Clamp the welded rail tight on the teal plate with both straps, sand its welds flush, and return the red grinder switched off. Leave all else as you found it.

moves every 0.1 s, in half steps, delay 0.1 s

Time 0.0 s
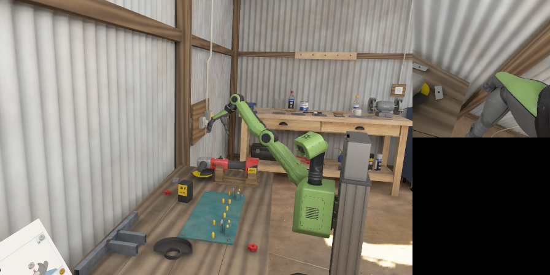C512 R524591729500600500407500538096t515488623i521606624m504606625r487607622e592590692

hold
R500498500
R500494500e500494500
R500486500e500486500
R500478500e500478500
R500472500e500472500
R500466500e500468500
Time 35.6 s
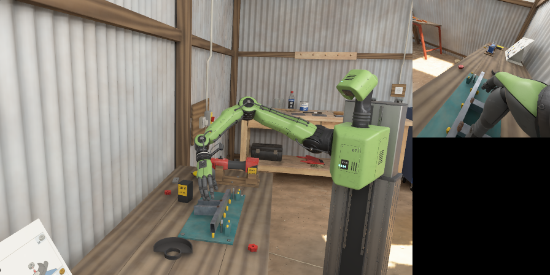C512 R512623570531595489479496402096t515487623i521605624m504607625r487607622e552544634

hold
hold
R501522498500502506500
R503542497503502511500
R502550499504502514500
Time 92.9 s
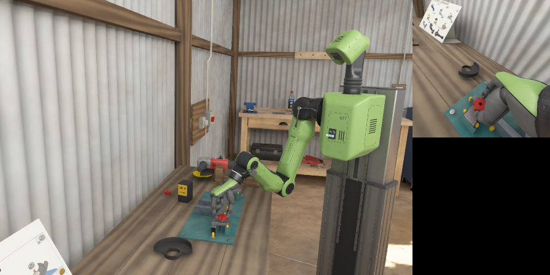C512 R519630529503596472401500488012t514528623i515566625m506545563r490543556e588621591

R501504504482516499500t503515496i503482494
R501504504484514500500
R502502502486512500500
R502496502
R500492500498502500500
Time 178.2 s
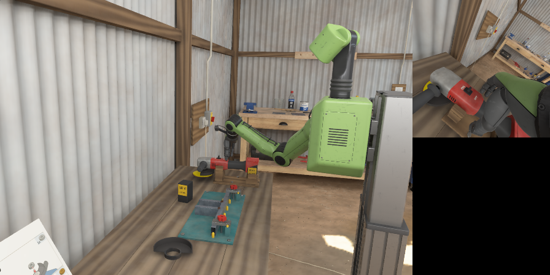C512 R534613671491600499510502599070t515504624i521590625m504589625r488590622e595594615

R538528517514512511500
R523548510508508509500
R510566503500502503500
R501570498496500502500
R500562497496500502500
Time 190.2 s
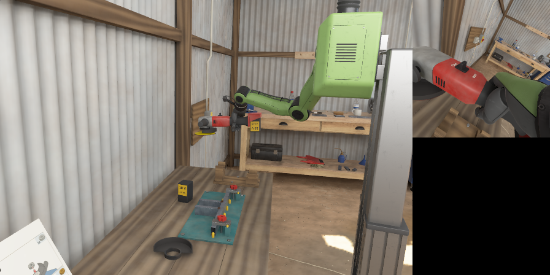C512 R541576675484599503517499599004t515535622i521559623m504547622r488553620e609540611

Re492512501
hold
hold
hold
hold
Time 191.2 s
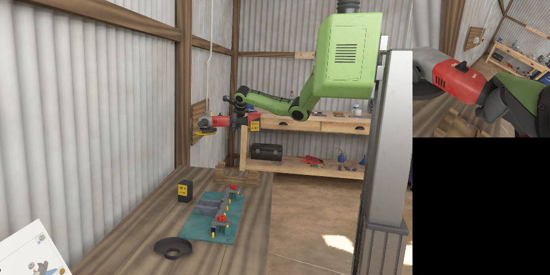C512 R541576675485599503517499599004t515535622i521559623m504547622r488553620e609540612

hold
hold
hold
hold
hold
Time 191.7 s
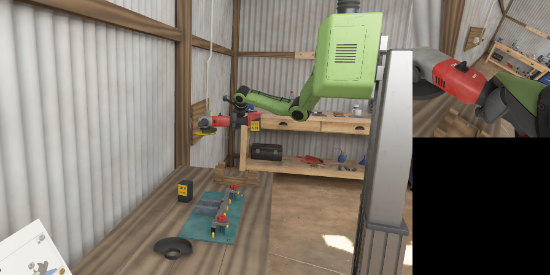C512 R541576675485599503517499599004t515535622i521559623m504547622r488553620e609540612

hold
hold
hold
hold
hold
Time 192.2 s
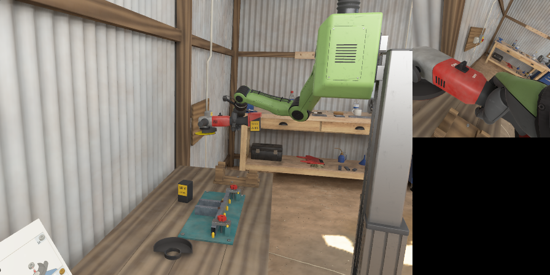C512 R541576675485599503517499599004t515535622i521559623m504547622r488553620e609540612

hold
hold
hold
hold
hold
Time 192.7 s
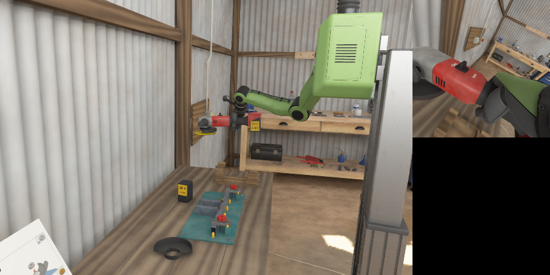C512 R541576675485599503517499599004t515535622i521559623m504547622r488553620e609540612

hold
hold
hold
hold
hold
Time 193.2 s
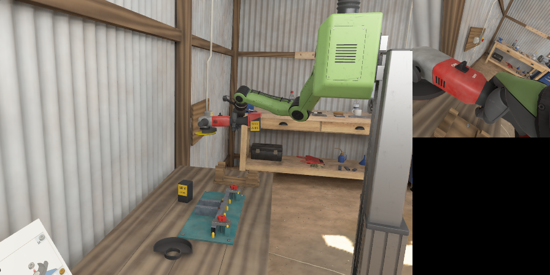C512 R541576675485599503517499599004t515535622i521559623m504547622r488553620e609540612

hold
hold
hold
hold
hold
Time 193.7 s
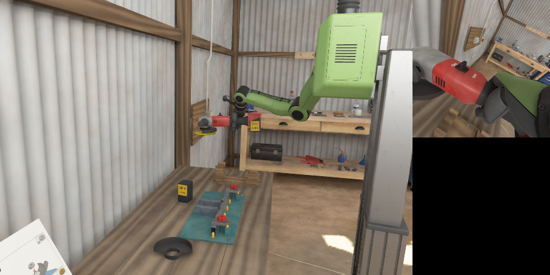C512 R541576675485599503517499599004t515535622i521559623m504547622r488553620e609540612

hold
hold
hold
hold
hold
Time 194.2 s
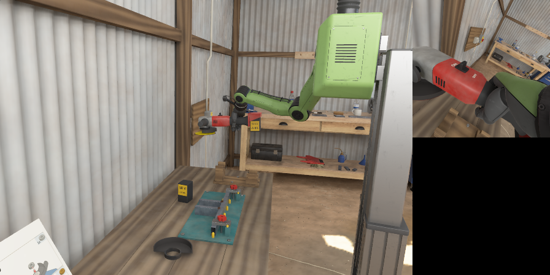C512 R541576675485599503517499599004t515535622i521559623m504547622r488553620e609540612

hold
hold
hold
hold
hold
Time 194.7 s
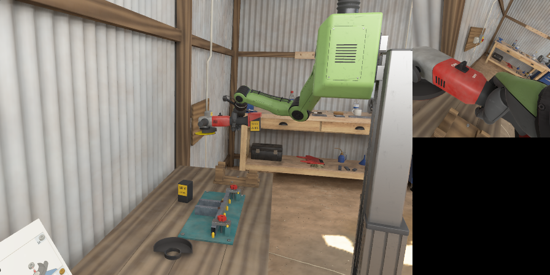C512 R541576675485599503517499599004t515535622i521559623m504547622r488553620e609540612

hold
hold
hold
hold
hold
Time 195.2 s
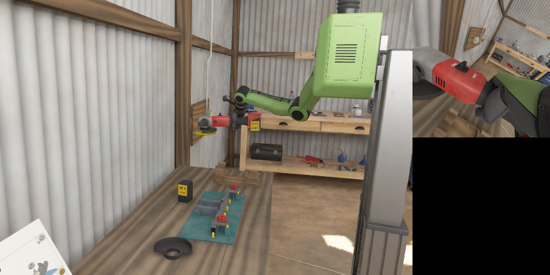C512 R541576675485599503517499599004t515535622i521559623m504547622r488553620e609540612

hold
hold
hold
hold
hold
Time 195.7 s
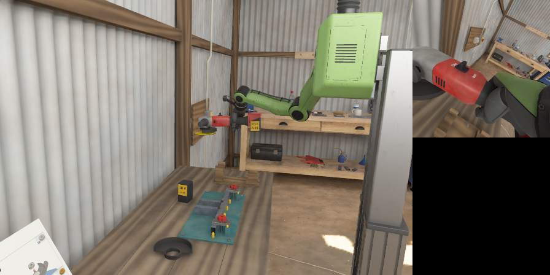C512 R541576675485599503517499599004t515535622i521559623m504547622r488553620e609540612

hold
hold
hold
hold
hold
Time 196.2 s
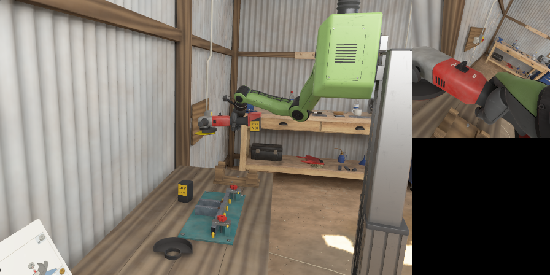C512 R541576675485599503517499599004t515535622i521559623m504547622r488553620e609540612

hold
hold
hold
hold
hold
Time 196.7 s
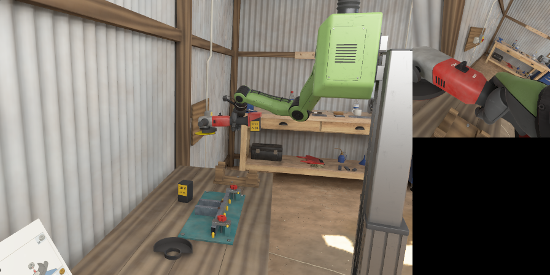C512 R541576675485599503517499599004t515535622i521559623m504547622r488553620e609540612

hold
hold
hold
hold
hold
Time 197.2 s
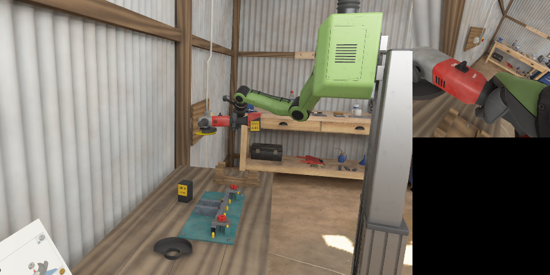C512 R541576675485599503517499599004t515535622i521559623m504547622r488553620e609540612

hold
hold
hold
hold
hold
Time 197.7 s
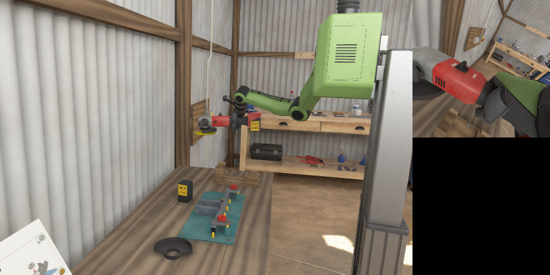C512 R541576675485599503517499599004t515535622i521559623m504547622r488553620e609540612

hold
hold
hold
hold
hold
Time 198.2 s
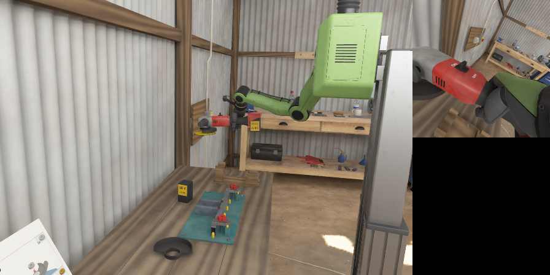C512 R541576675485599503517499599004t515535622i521559623m504547622r488553620e609540612

hold
hold
R495494481502490501500
R494502469501480498500
R493508457502474497500e510526485
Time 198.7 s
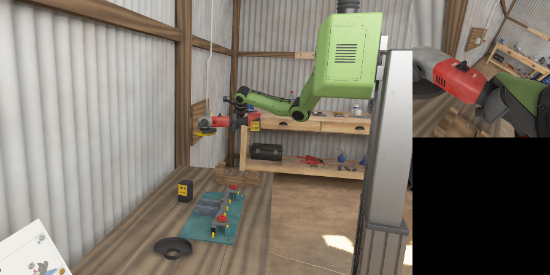C512 R541577673486599503513499599004t515535622i521559623m504547622r488553620e610540611

R491506450504472498500
R489506443502470497500
R488502445502470497500
R486504443501470498500
R487506442501470498500
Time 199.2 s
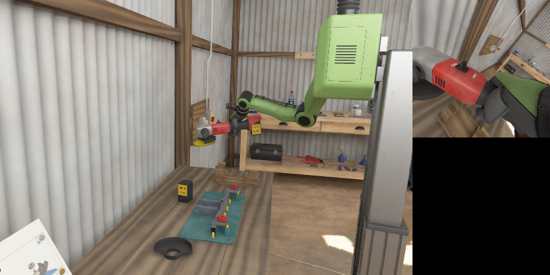C512 R540582662493600503487496599004t515535622i521559623m504547622r488553620e614546607

R487506442501470498500
R487506442501470498500
R489508440501470498500
R488506437501470498500
R489508436501472498500
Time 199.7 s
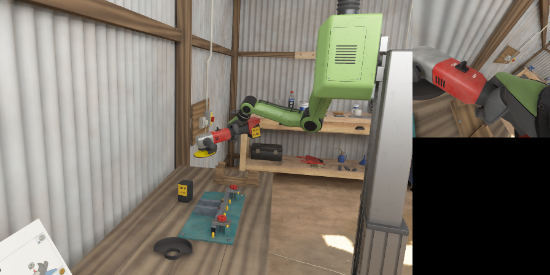C512 R539586650499600505460495591004t515535622i521559623m504547622r488553620e619550600

R489508436501472498500
R489506436501470498500
R488508435501470498500
R489508433501470498500
R490508431501472498500
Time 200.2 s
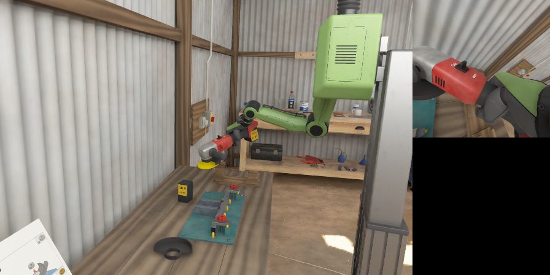C512 R538591637504600508436496577004t515535622i521559623m504547622r488553620e622554593

R490508431501472498500
R490508431501472498500
R492508430501472498500
R493510428501472496500
R491510427501470496500
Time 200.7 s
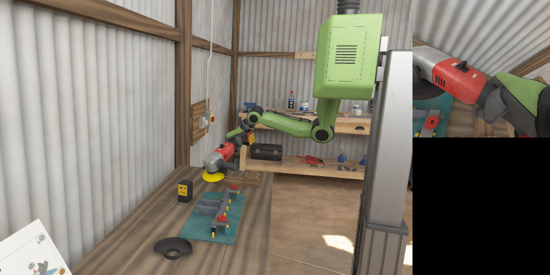C512 R538596622507599514417498555004t515535622i521559623m504547622r488553620e625559581

R491508427501470498500
R494508427501472498500
R494508427501472498500
R495506432501476498500
R493500444500482500500
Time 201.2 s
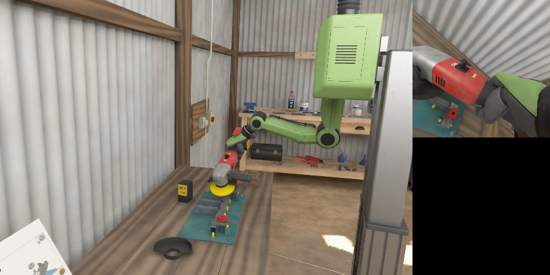C512 R537601610508598521406500533004t516535622i521559623m504547622r488553620e626561572

R494494459497490500500
R494492472
hold
R495490481493502502500
R493490479492502501500
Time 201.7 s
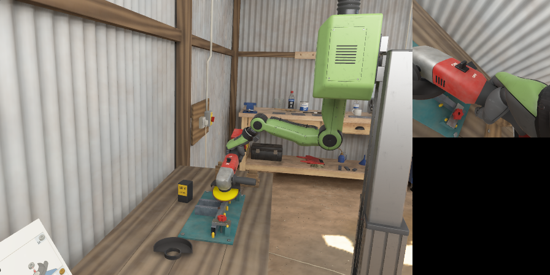C512 R537602607507597522404501527004t516535622i521559623m504547622r488553620e627562568

R493488479492500501500
Re490504490
Re493512489
R498488480
R496484482
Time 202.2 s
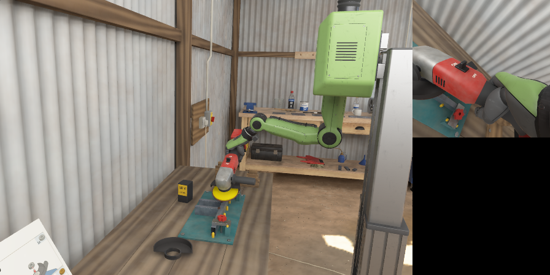C512 R537602606508597521404502528004t516535622i521559623m504547622r488553620e626560568

hold
hold
hold
hold
hold
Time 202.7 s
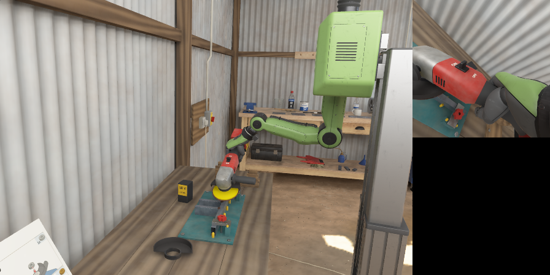C512 R537601606508597521404502528004t516535622i521559623m504547622r488553620e626560568

hold
hold
hold
hold
R495488481492498501500
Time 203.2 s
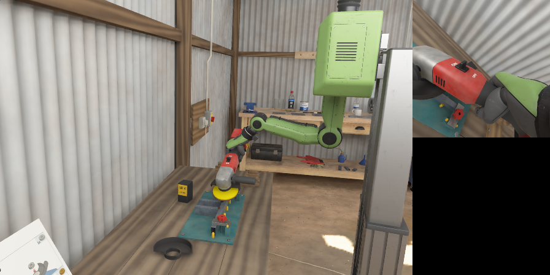C512 R537601606508597521404502528004t516535622i521559623m504547622r488553620e626560568

hold
hold
hold
hold
hold
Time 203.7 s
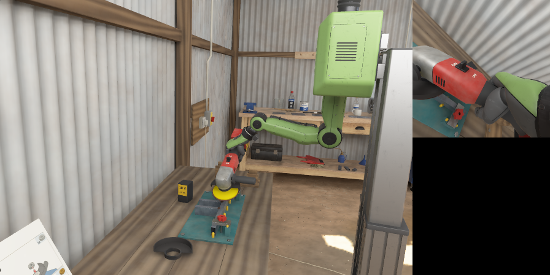C512 R537601606508597521404502528004t516535622i521559623m504547622r488553620e626560568

hold
hold
hold
hold
hold
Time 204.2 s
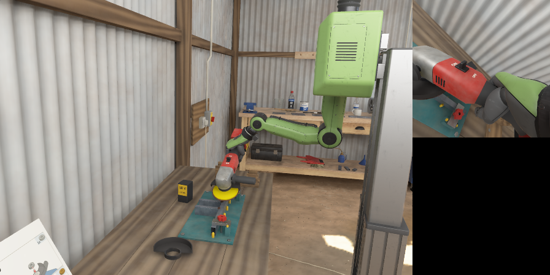C512 R537601606508597521404502528004t516535622i521559623m504547622r488553620e626560568

hold
hold
R490500480
R485512478
R484516475490496503500
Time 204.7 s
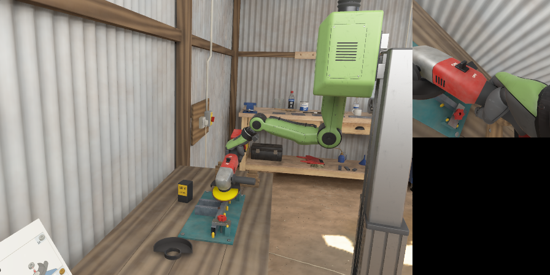C512 R536604606509598520404503528004t516535622i521559623m504547622r488553620e625560567

R487514474
R490510480492498504500
R493506489492500504500
R492502497493502505500
R492502501493502505500
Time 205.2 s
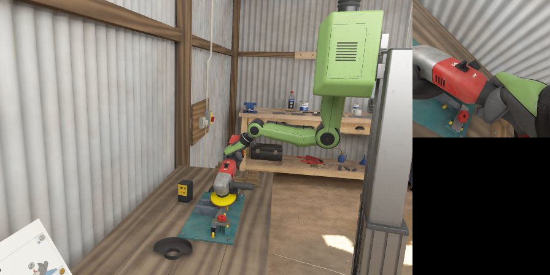C512 R535609606508598520404503528003t516535622i521559623m504547622r488553620e624560567

R493502502495504503500
R493502505495504503500
R497504508496504502500
R500504510498504503500
R501504511
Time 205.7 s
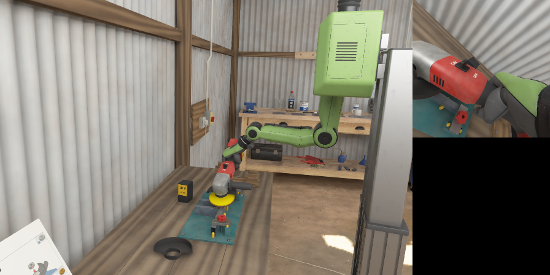C512 R534612609508598518405502531003t516535622i521558623m504547622r488554621e622560569

R506504512498502503500
R509504512498504503500
R511504509
R510502503
R504494501
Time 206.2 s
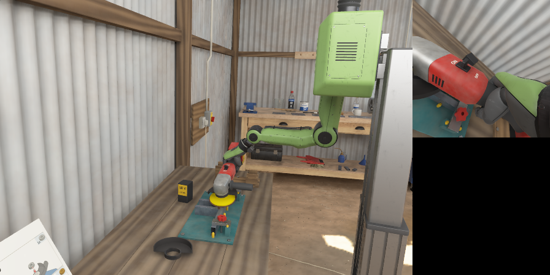C512 R535616612508598518406501534002t514534622i521555622m504547622r488556621e623560570

Rt506524491i499499499
Rt506525491i499498499r500497499
hold
hold
Rr500496499
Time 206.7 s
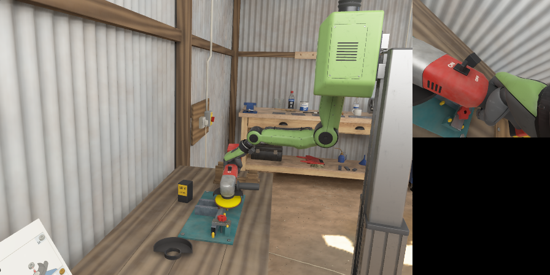C512 R535617611508598519405502532002t512533622i520552621m504547622r488558621e623560569

Rr500496498
Rt501521492i500494498r500497499
Rt498520492i500491497
Rm501499499
hold
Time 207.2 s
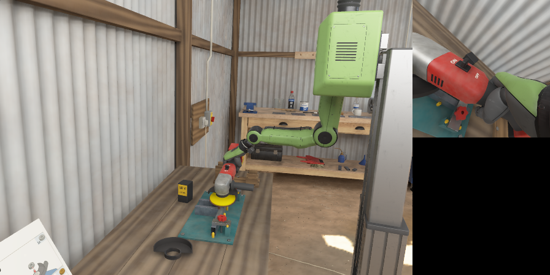C512 R535617613508598519406501534000t516536622i520555622m504547622r488556621e623560571

Rt500521492i500494498
hold
hold
Rt499521492
hold
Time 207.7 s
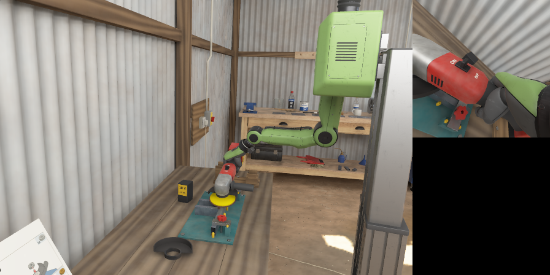C512 R535617613507598519406501534000t515536622i520555622m505547621r488556621e623560571

hold
hold
hold
Rt499521492m499500501
hold
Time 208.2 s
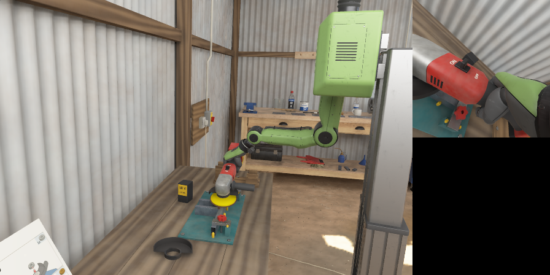C512 R535617613508598519406501534000t514536622i520555622m505547621r488556621e623560571

hold
hold
hold
Rt499521492m501499499
hold
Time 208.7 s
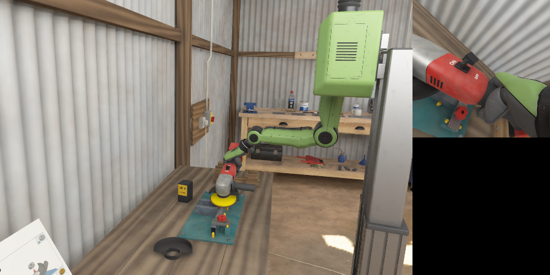C512 R535617612507598519406501534001t513535622i520555622m504548622r488556621e623560570

hold
hold
hold
hold
hold
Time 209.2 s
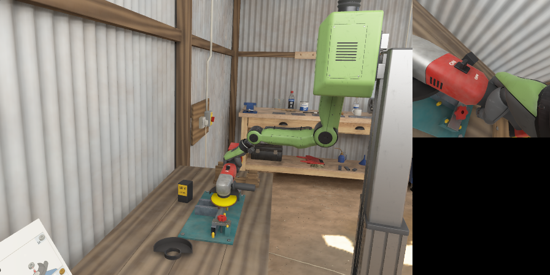C512 R535617613508598519406501534000t513535622i520554621m505547622r488557621e623560571

hold
Rt498521492
hold
hold
hold
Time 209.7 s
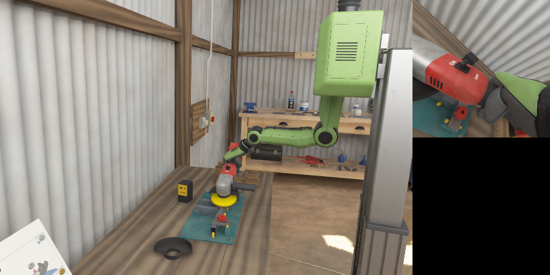C512 R535617612508598519406501534000t512535622i520554621m505547622r487557621e623560570

hold
hold
hold
hold
hold
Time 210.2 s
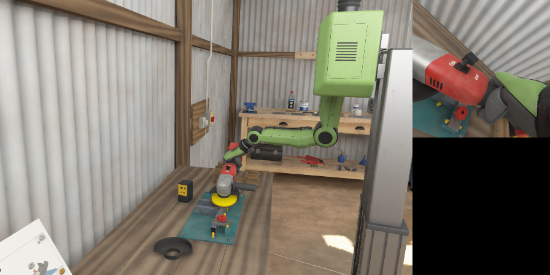C512 R535617612508598519406501534000t512535622i520554621m505547622r487557621e623560570

hold
hold
hold
hold
hold
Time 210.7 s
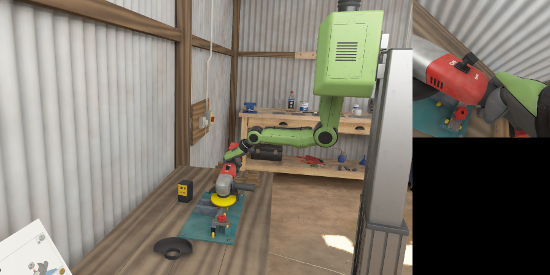C512 R535617612507598519406501534000t512535622i520554621m505547622r487557621e623560571

hold
hold
hold
hold
hold
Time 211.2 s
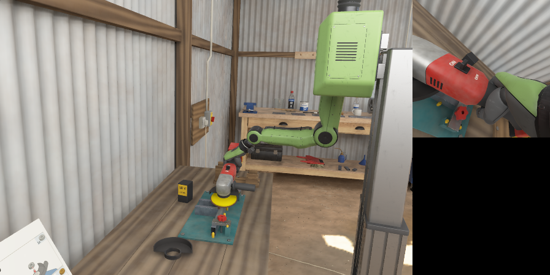C512 R535617612508598519406501534000t512535622i520554621m505547622r487557621e623560570

hold
hold
hold
R498488496
R498488493498498503500
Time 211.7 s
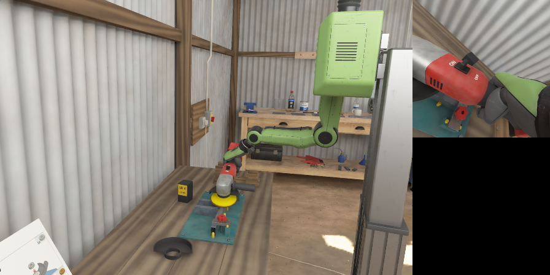C512 R535617612507598519406501534000t512535622i520554621m505547622r487557621e623560570

R493490489498496503500
R491490485496496502500t501521492m500498499r501498500
R488490486496496502500i500497499
R486488489498498503500t506524492i500499500m499500500r501497499
R487484497498500503500t509525491r500496499
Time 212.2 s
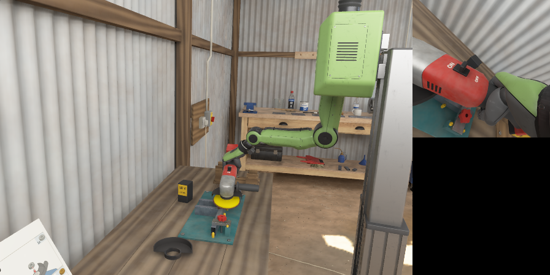C512 R533617609506598519405500530000t510534622i520553621m505547621r488559622e622560568

R497488500t505522492i500495498
R503488502i500493497m500499499r499498499
R506488502t501520492i500492497r500498499
R504488501t499520492i500493498
R503488500496502502500
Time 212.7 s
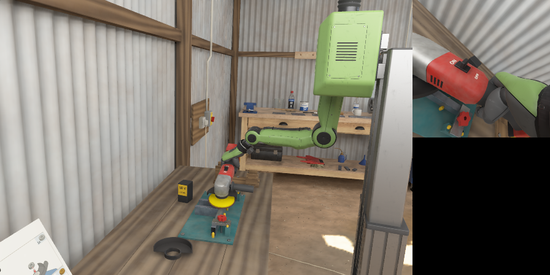C512 R533617610506598519405500530000t515536622i521554621m504547621r488558621e621560569

R500488497
R498490496496500502500
R496490492496498502500t499520492r500499500
R495488491
R495488491497498500500
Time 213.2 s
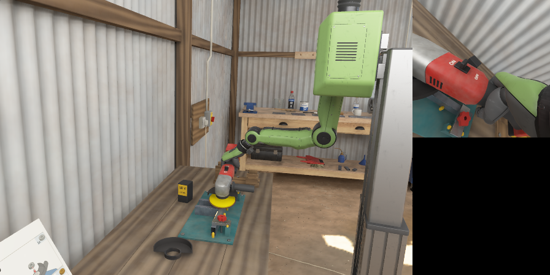C512 R532617609506598519405500530000t513536622i521554622m504547621r488558621e621560568

R496488492t498520492
hold
R501488498
R504490501
R506490502498502503500
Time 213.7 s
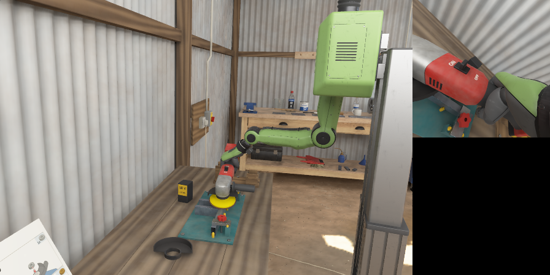C512 R532617609507598519404501530000t512536622i521554621m504547621r488559621e621560568

R504490501t498520492
R503488500496502502500
hold
R498488496t497520492
R496488492497498500500
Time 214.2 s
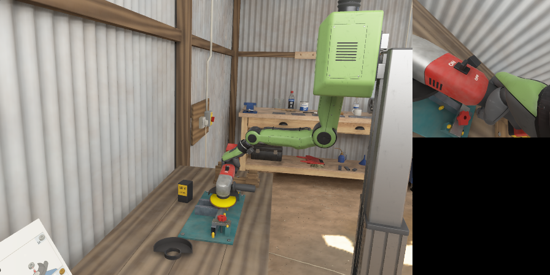C512 R533617610507598519405500531000t511535622i521554621m504547621r488559621e621560569

R495488491
R496488492496498502500
R496488492498498503500
R498488496
R501490498
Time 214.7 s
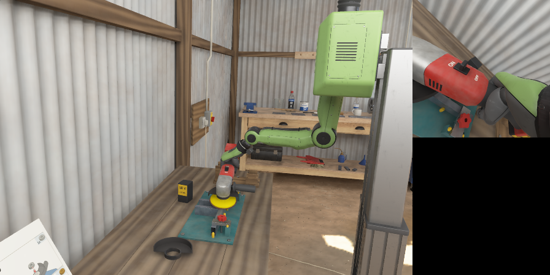C512 R532617609506598520404500529000t510535622i521553621m504547621r488559621e621560568

R504490501496502502500
R506490502
R504488501497502500500
R503488500
R501488498
